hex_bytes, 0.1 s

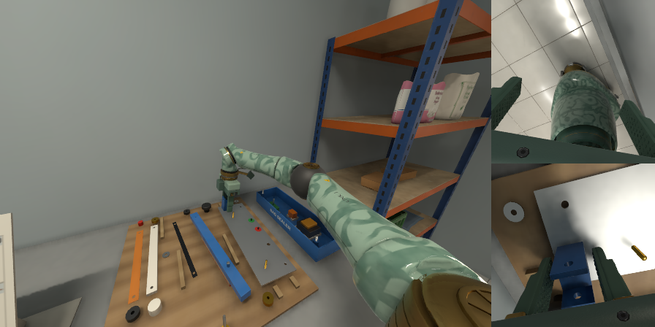R -74 388 561, -10 99 -5, 44 0 -90, 43. L -368 361 -223, 6 100 -5, 25 3 97, 110. Base. Head -46 20. Camera 423, 0 35 94, 100 0 0

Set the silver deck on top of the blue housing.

800800800800800800F94800800800800800800000800800800800800
